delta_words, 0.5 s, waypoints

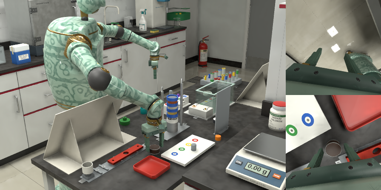R 33 765 1367, 0 100 0, -83 0 -55, 67. L 69 726 2347, 1 100 0, -3 0 -100, 73. Base. Camera 794, -1 35 94, 100 3 0

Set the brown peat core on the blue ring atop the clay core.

R down 8 tipaway 0 close 33 L right 0 B500500500
